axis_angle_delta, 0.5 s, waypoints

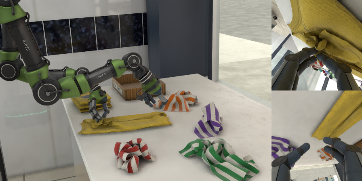R 616 -176 131, 32 38 -87, -55 82 16, 30, tips 0 -24 145, 12 23 146, -12 23 146. L 394 -19 47, -13 -76 -64, 92 15 -37, 0, tips 0 7 146, 12 -5 147, -12 -5 147. Base. Camera 135 -1486 644, 27 91 -30, 95 -30 -5

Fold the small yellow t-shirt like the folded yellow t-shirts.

right position: 0.0 0.0 0.0; thumb: 0.0 0.0 0.0; index: 0.0 0.0 0.0; middle: 0.0 0.0 0.0
left position: 1.1 2.5 -0.6; thumb: 0.0 -2.6 -1.5; index: 0.0 1.9 -1.0; middle: 0.0 2.1 -1.1
